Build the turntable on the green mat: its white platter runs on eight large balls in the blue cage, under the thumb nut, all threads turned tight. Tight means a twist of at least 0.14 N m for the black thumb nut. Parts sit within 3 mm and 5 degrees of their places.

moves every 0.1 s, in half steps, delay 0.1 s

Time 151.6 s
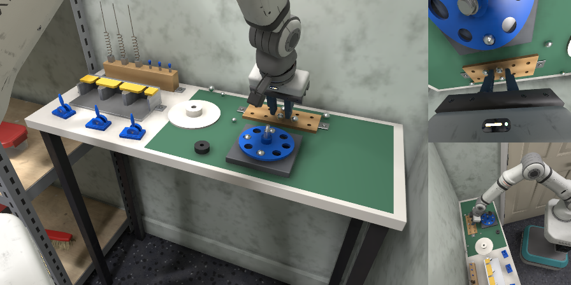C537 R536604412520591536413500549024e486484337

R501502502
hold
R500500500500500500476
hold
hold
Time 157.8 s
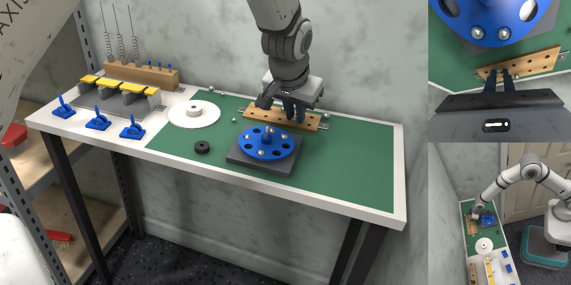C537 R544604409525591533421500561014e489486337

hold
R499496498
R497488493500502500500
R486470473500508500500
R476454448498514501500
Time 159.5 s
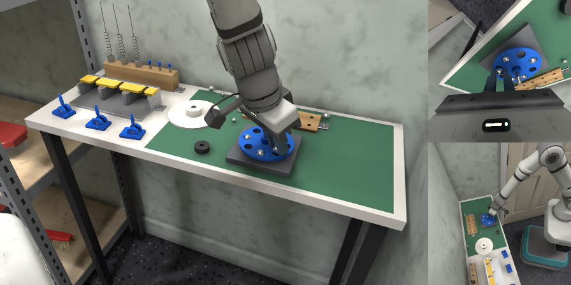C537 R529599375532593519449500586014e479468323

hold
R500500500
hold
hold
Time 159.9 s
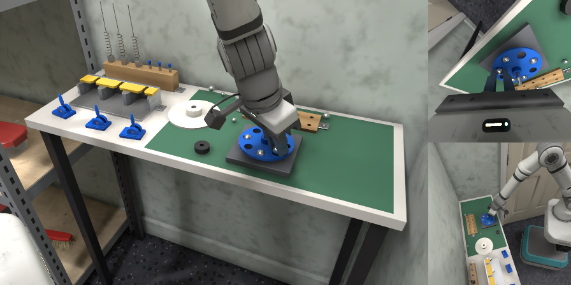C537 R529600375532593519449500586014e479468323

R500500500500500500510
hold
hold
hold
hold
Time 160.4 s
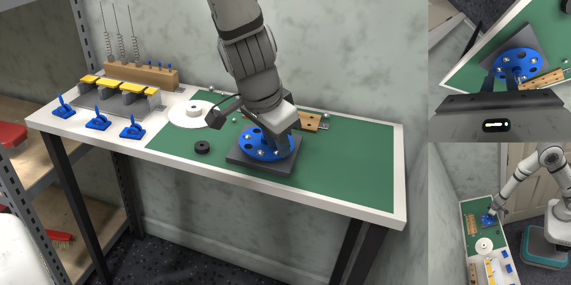C537 R529600375532593519449500586024e479468323

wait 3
R500494500
R500488500
R505468506502500499500
R517452517
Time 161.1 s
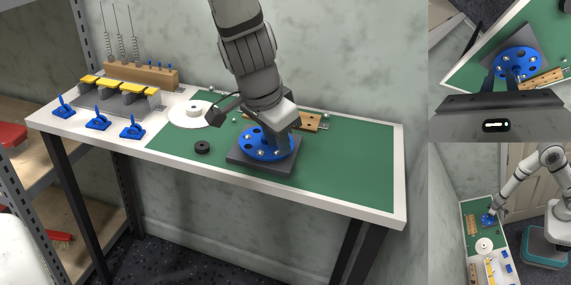C537 R530597376532593519449500586024e478467322

R537454542502500499500
R557476564500500497500
R570502577500500497500
R571518579502500496500
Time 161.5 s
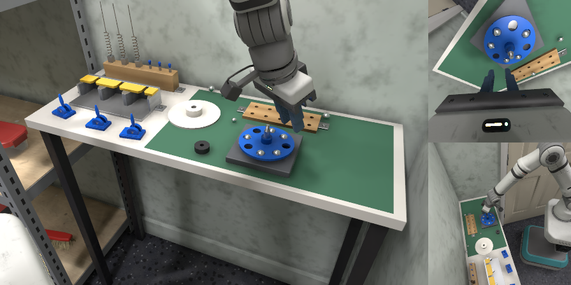C537 R540591387534592520449500586024e481470325

R571524579
R568526578503500497500
R563524572503500497500
R556520563502500496500
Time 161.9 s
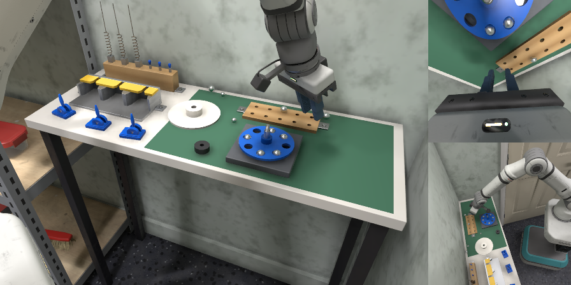C537 R553597403535591521449500586024e489483335

R545514549
R533512538
R522508524502500499500
R514504514
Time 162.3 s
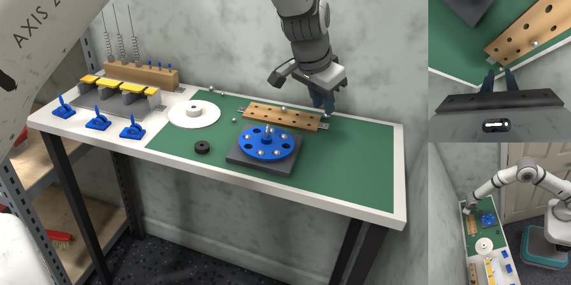C537 R560599411536591521449500586024e492492339

R506500508502500499500
R503500503
hold
hold
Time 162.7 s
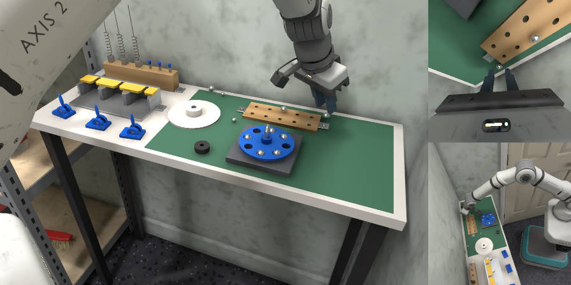C537 R561600413536591522449500586024e493493340

hold
R503506500
R505516503
R509526505
R512530508
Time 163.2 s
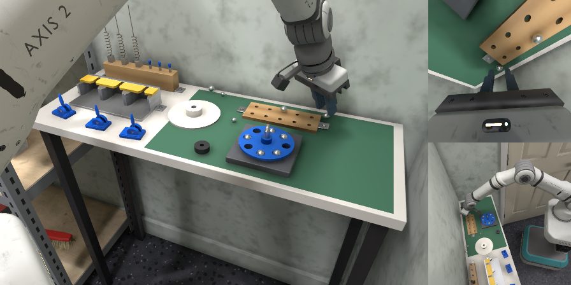C537 R563603413536591522449500586024e494495341

R509524505
R505514503
hold
hold
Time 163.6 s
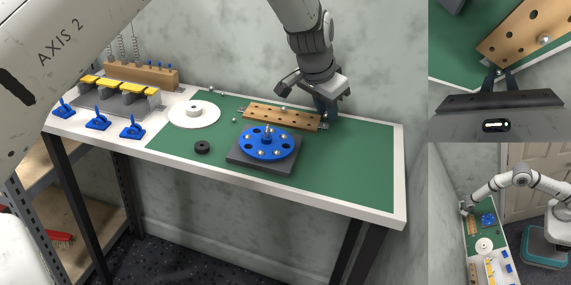C537 R564606414536591522449500586024e495499342

R500498500500500500476
hold
hold
hold
hold
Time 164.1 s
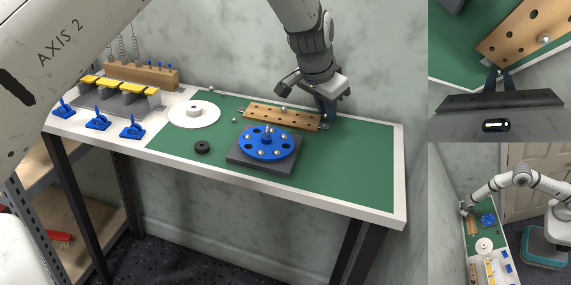C537 R564606414536591522449500586014e495499342

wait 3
R499496498
R495488497
R484472487
R473458473500502500500
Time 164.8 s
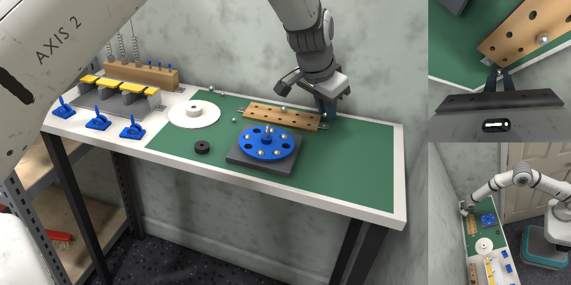C537 R563604413536591522449500586014e494496341

R454454450498504501500
R439464431498506504500
R429476421498508504500
R429486418498510504500
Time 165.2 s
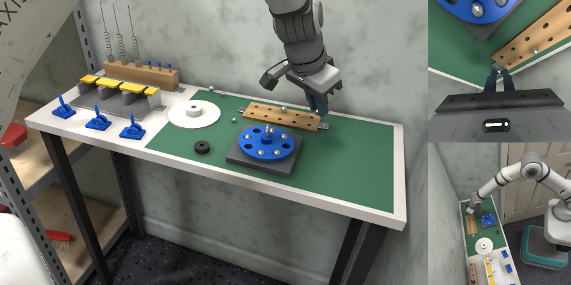C537 R552596400536591520453499588014e487481334

R432494422498508504500
R437498425498508504500
R447504437497506503500
R460508453
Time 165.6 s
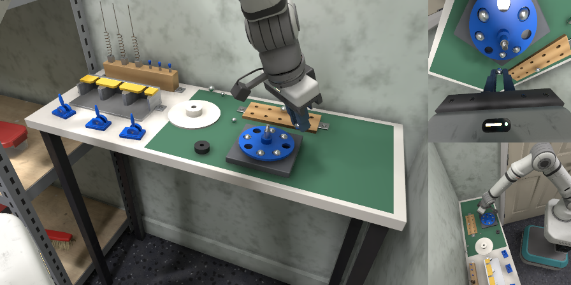C537 R539595386535592517457499590014e481471327

R472516469498502501500
R481518479
R490518488
R496512495
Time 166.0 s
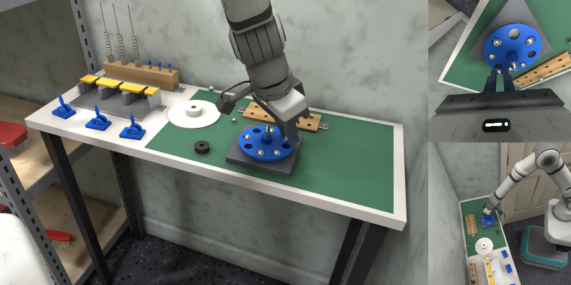C537 R535599381535592516458500591014e480470326

hold
R500502500
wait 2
R500500500
hold
R500500500500500500510
hold
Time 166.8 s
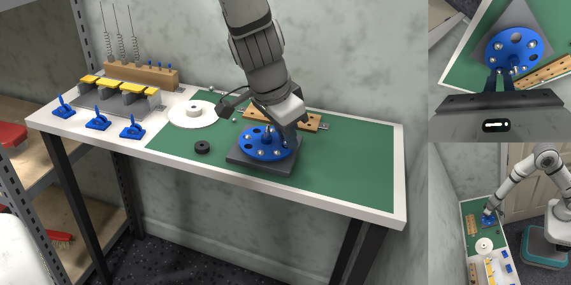C537 R535600380535592516458500591014e481471327

hold
hold
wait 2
R500496500
R499490506
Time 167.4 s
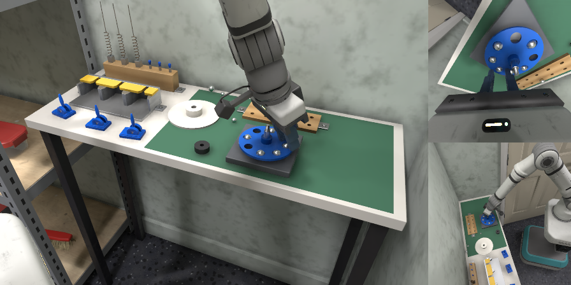C537 R535600380535592516458500591024e481471326

R503482526500492500500
R506478552500480500500
R508484571502470499500
R508494581502466499500
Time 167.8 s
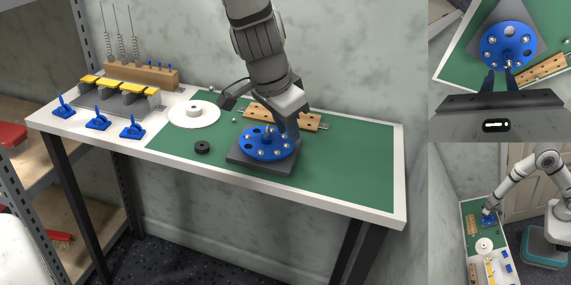C537 R536596387533592519451500587024e480472328

R508502581503462497500
R509506578503462497500
R508506573502464496500
R507506569500468497500
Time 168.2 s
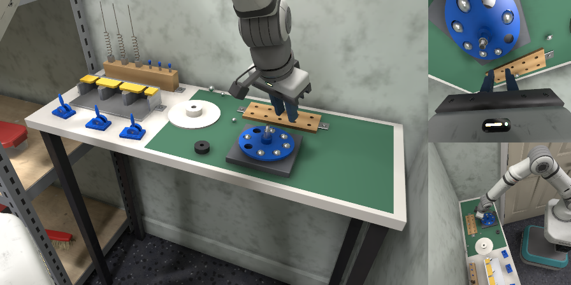C537 R537597404529591529430499572024e483478334

R505506560502474499500
R505504547502480499500
R504502533502488499500
R502502522500492500500
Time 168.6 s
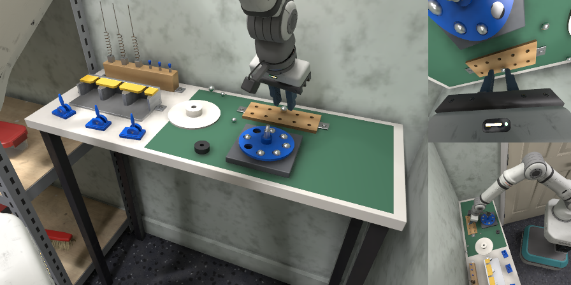C537 R538598415524591534419500559024e484483338

R502500512
R501498504
hold
hold
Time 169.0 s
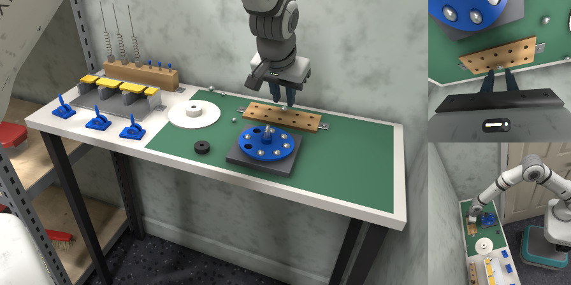C537 R538598417524591534418500557024e485484339

R503508503
R503516507
R506526511
R507528512
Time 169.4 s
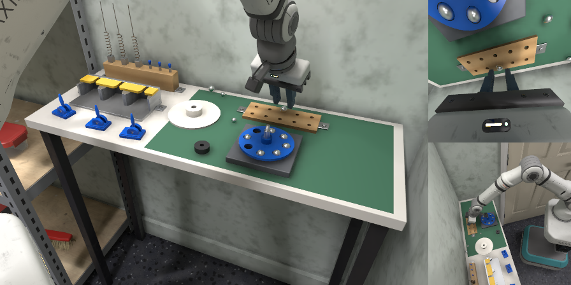C537 R539601419523591534418500557024e486487340

R506522508
R504512505
R501502502
hold
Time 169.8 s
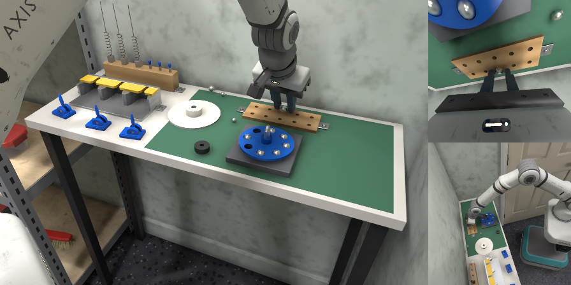C537 R540604420524591534418500557024e487490342

R500500500500500500476
hold
hold
hold
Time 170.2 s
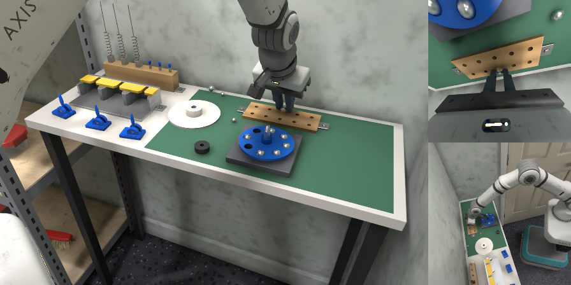C537 R540604420523591534418500557014e487490342

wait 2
R497496497
R494488492
R480474472
R463464450497500503500
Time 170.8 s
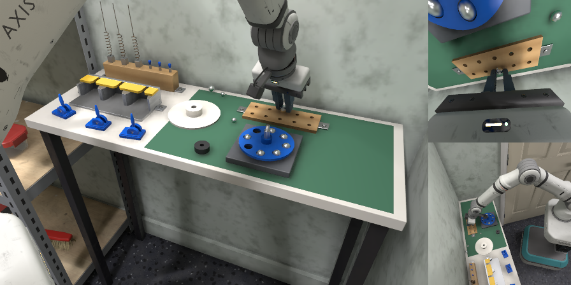C537 R539603419524591534418500557014e485486340

R447464427495498504500
R438472416494498505500
R442486421494500505500
R450496435
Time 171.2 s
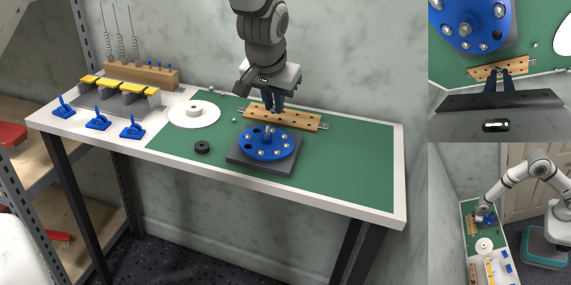C537 R527596402521593532417500556014e479474331

R464508452495500504500
R475514466
R488516482
R494514492
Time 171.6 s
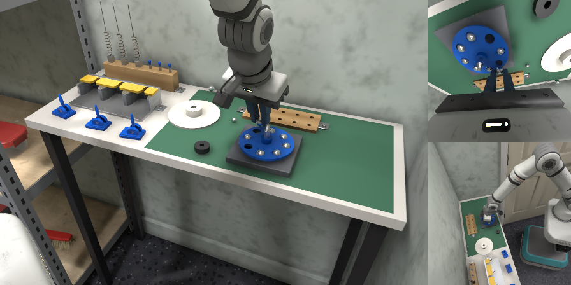C537 R522598395520593530417499556014e478471329

R499510498
hold
hold
hold
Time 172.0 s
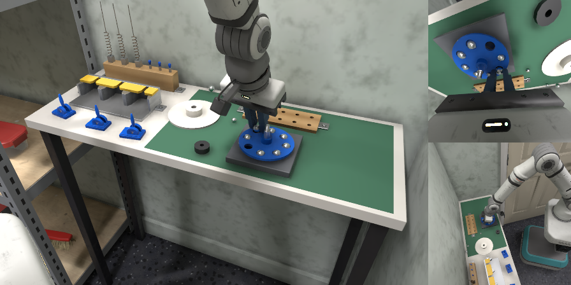C537 R521600395519594530417499556014e478472329

R500500500500500500510
hold
hold
hold
hold
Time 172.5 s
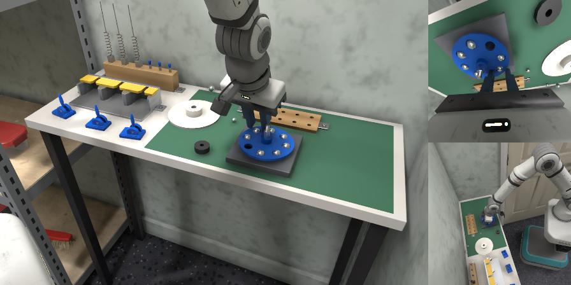C537 R521600395519594530417499556024e478472330

hold
R498494501
R497490505
R487482526502498499500
R475478548502496499500
R463486576502492499500
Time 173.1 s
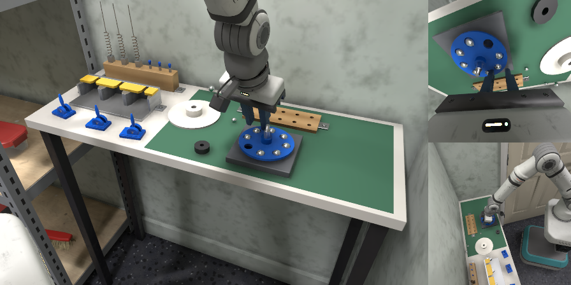C537 R520597398520593530417499556024e476471330

R456498592502490499500
R452508603503488497500
R449508603503488497500
R449510603503486497500
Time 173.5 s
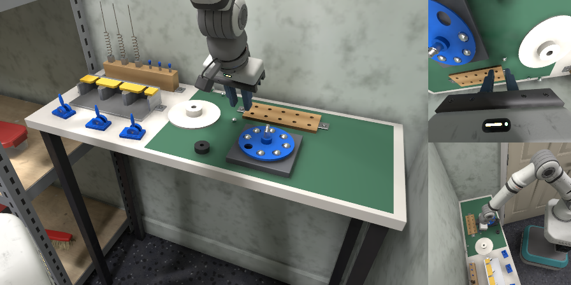C537 R509597419518593533413500549024e471477340

R451510601504488499500
R454510596504488499500
R458506585504490499500
R467504568
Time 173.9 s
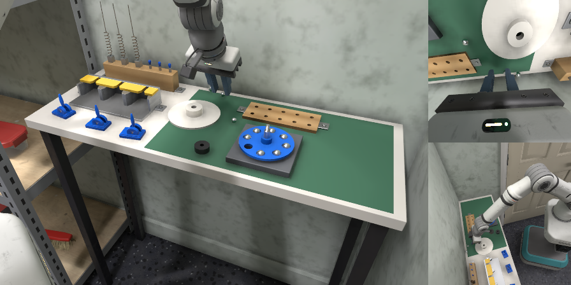C537 R500599436517592536409500542024e466486349

R476504550502496499500
R484502531
R489502519
R495500509
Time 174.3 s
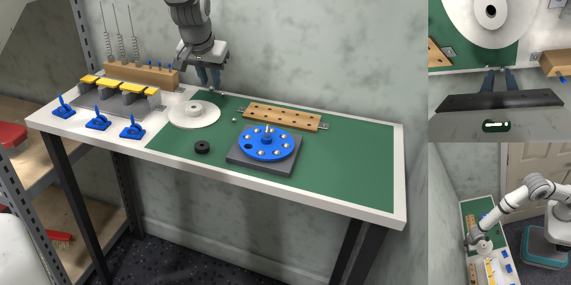C537 R496600446516591537408500540024e464490353

R498500504
R500498503
hold
hold
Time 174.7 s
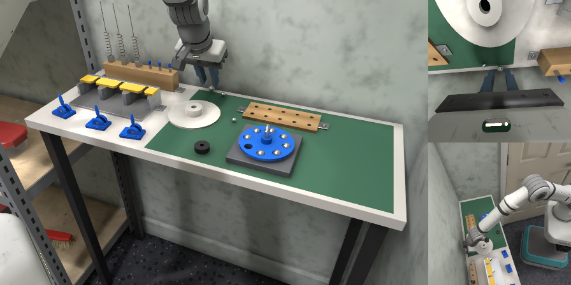C537 R495600447516591537408500540024e464491353

hold
R501506502
R502514506
R503526510
R504532512
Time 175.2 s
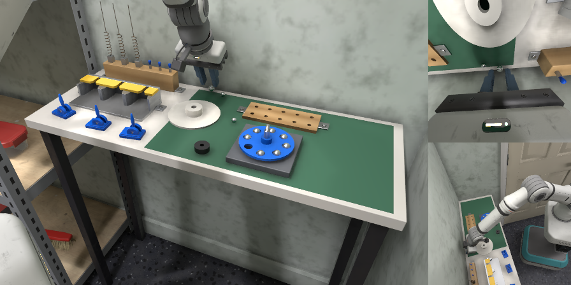C537 R496602448516591537408500540024e465493355

R503526507
R502512506
hold
R500500500
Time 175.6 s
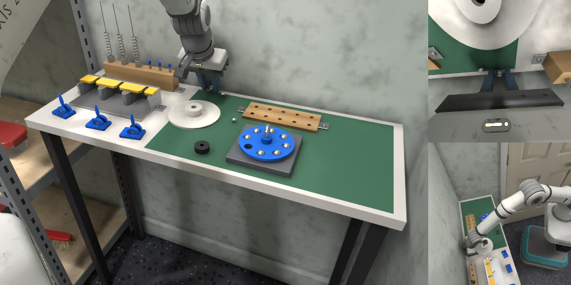C537 R496606449516591537408500540024e465496357

R500500500501498502476
hold
hold
hold
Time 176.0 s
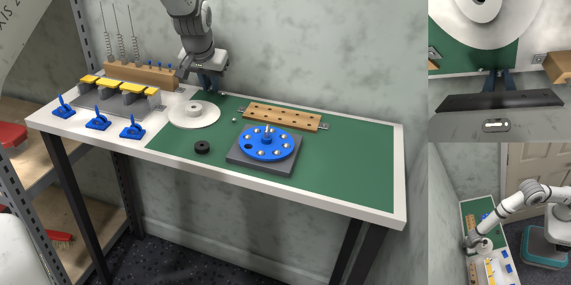C537 R496606449515591538408499539015e465496356

hold
hold
R500496497
R499490493
R504478473499498498500
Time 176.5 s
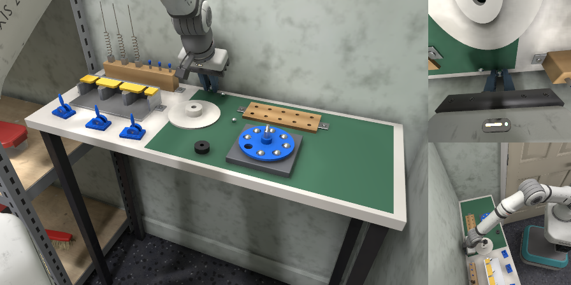C537 R496606449515591538408499539014e465495356

R510468448497496500500
R518470421494492502500
R525478400491488502500
R529486392490486503500
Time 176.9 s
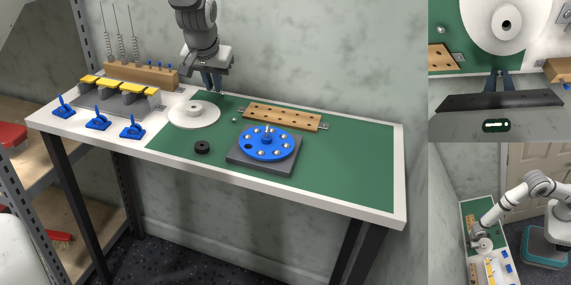C537 R500600432513593535405501533014e468485348

R527486391490486503500
R527488391487484503500
R527490391487484503500
R529490389487484503500
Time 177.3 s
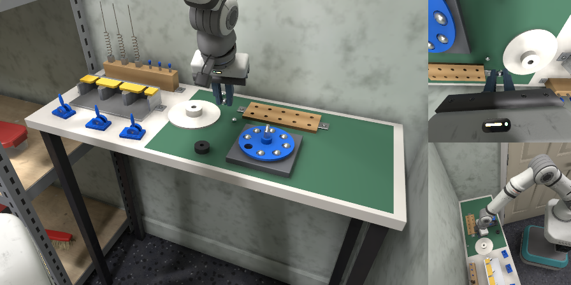C537 R506598412508595530403501523014e472475337

R530490391490484503500
R527490396490486503500
R525492403491488502500
R522500418491490502500
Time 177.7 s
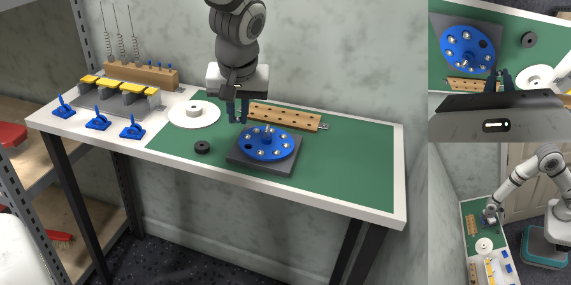C537 R512596391503597524401500513014e476469327

R517506435493492501500
R512514457
R507516471497498500500
R503516485
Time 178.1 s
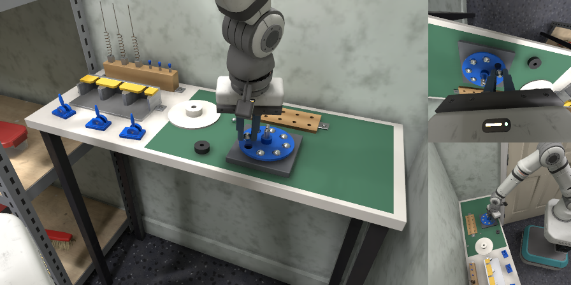C537 R515598381502598521400500510014e478468323

R502514493
hold
hold
R500500500
